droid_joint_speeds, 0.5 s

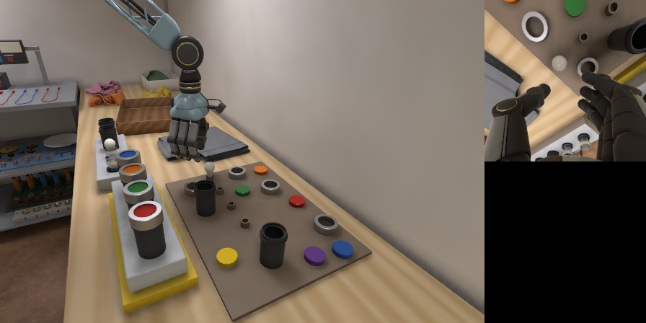R joints -5 55 -50 106 -124 -49 -61, 618 -329 924, -1 0 -100, -97 23 1, 55, tips 0 -40 176, 30 38 178, 0 38 178, -30 38 178. Torso joints 584. Camera -123 -554 1279, 88 9 -46, 11 -99 2

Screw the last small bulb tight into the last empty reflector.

[0.17, 0.08, 0.08, -0.12, 0.01, 0.02, -0.26, 0.64, 0.000, 0.000, 0.000, 0.000, 0.000, 0.000, 0.000, 0.000, 0.000, 0.000, 0.000, 0.000, 0.000]
